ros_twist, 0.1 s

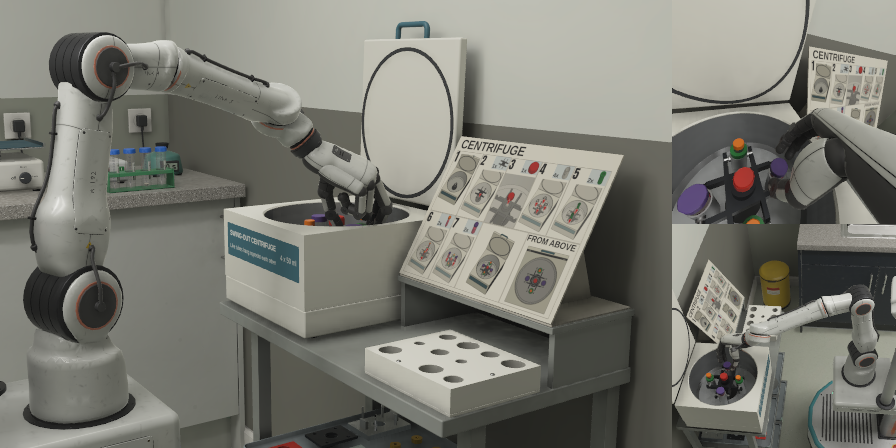R 675 123 196, 25 26 -93, 74 -68 0, 45, tips 21 33 176, 34 100 179, 9 100 178, -14 55 90, -31 55 83. Base. Camera -341 -1316 531, 55 81 -19, 83 -56 0

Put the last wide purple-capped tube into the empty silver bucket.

twist: {linear: {x: -0.007, y: -0.005, z: 0.148}, angular: {x: 0.00, y: 0.00, z: 0.00}}
gripper: {position: 0.046}
thumb: {thumb_x: -0.003, thumb_y: -0.011, thumb_z: 0.000}
index: {index_x: 0.000, index_y: 0.011, index_z: -0.010}
middle: {middle_x: 0.000, middle_y: 0.010, middle_z: -0.005}
ring: {ring_x: 0.001, ring_y: 0.007, ring_z: 0.015}
little: {little_x: 0.000, little_y: 0.000, little_z: 0.000}
cmd_vel: {linear: {x: 0.000, y: 0.000}, angular: {z: 0.00}}
